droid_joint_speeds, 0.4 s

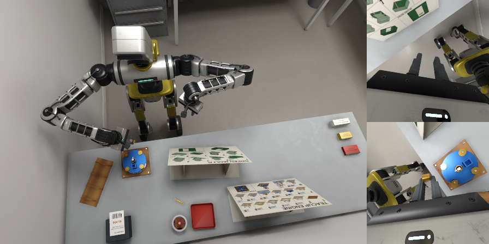R joints 84 55 -80 118 106 -77 -2, 365 -124 210, -10 42 -90, 88 -39 -28, 16. L joints 117 59 -84 130 120 -102 30, 289 201 328, 0 0 -100, -71 -70 0, 31. Torso joints 453. Base. Camera 726 85 1329, -36 7 -93, 15 99 2

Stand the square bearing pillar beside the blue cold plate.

[-0.16, 0.04, 0.11, -0.51, 0.18, 0.18, -1.13, 1.00, 0.01, 0.00, 0.00, 0.00, 0.01, -0.01, 0.00, 0.72, -0.003, 0.000, 0.000, 0.000]
